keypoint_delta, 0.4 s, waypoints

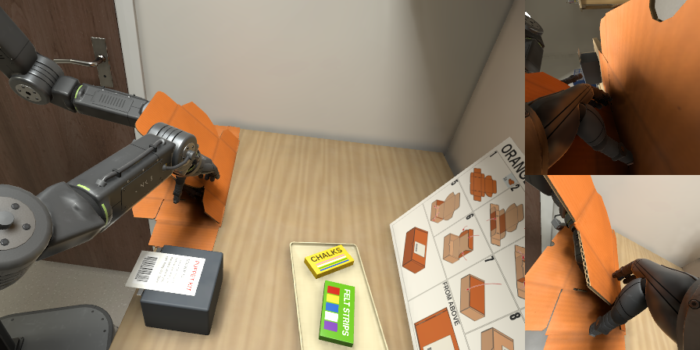R -120 522 634, -13 99 8, 45 -1 89, 81, tips 13 -10 103, 17 86 105, 3 90 105, -11 90 102, -24 88 86. L -113 582 722, 79 61 -11, 8 7 99, 81, tips 9 11 102, 18 -89 104, 3 -90 105, -11 -90 102, -24 -88 86. Base. Camera 1442, 4 60 80, 100 -7 0

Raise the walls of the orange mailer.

R498503502507500494502502496t500500500i502508496m500500500r500500500l500500500 L500506500499501493498503506t507495501i509500500 B500500500
